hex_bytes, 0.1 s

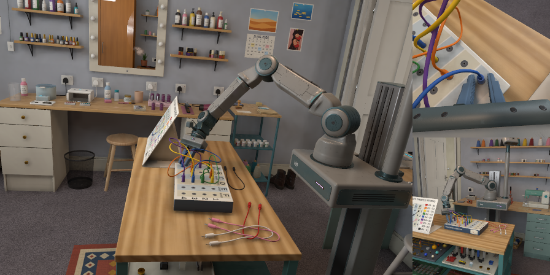R -48 523 1318, -38 75 -54, -82 0 58, 21. Base. Camera 1393, 3 29 96, 100 -9 0

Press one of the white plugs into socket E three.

814809744800800800CDF800800800
